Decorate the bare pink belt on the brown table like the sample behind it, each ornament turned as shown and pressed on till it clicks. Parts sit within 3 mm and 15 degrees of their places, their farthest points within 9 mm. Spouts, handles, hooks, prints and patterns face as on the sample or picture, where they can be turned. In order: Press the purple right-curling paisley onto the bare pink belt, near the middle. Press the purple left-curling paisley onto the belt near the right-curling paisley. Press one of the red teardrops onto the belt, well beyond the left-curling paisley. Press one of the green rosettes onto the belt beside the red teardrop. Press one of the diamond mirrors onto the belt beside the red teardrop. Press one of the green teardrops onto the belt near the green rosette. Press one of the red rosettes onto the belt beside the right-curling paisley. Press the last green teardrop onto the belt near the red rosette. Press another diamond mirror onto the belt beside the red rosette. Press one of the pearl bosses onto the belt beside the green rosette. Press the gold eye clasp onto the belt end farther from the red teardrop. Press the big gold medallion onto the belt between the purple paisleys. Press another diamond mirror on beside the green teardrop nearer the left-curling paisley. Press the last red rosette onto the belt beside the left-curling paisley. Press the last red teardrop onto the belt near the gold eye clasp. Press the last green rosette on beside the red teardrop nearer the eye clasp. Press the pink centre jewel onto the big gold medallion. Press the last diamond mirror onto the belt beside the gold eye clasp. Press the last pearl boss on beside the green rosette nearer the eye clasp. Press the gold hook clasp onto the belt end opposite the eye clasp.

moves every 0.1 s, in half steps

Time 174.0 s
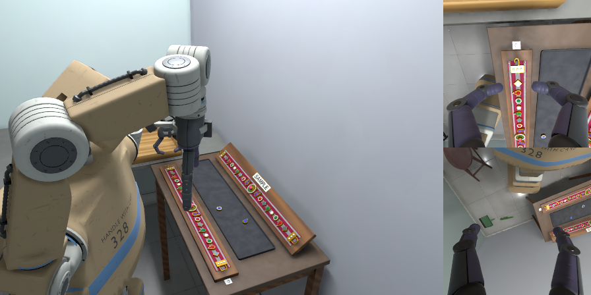C529 R484601399500600500505500600126t500426646i500574647e438557358 L441707611500600501592500538045t500532630i500470630e413623569

L498452496e508476499
L500476497
hold
hold
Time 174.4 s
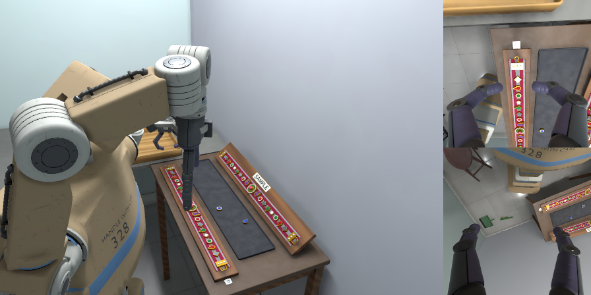C529 R484601399500600500505500600126t500426646i500574647e439557358 L442703611500600500592500538046t500532630i500469630e413620569

hold
hold
hold
hold
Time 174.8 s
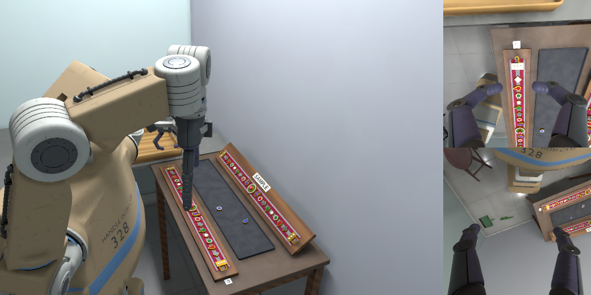C529 R484601399500600500505500600126t500426646i500574647e439557358 L442703611500600500592500538046t500532630i500469630e413620569

hold
hold
hold
hold
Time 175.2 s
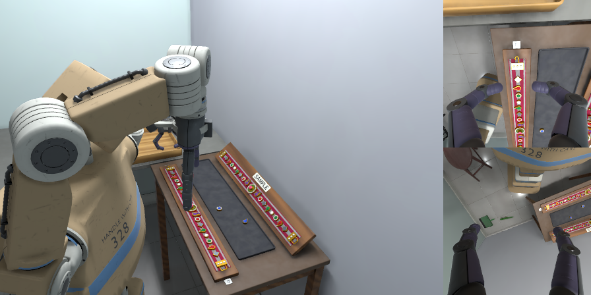C529 R484601399500600500505500600126t500426646i500574647e439557358 L442703611500600500592500538046t500532630i500469630e413620569

done
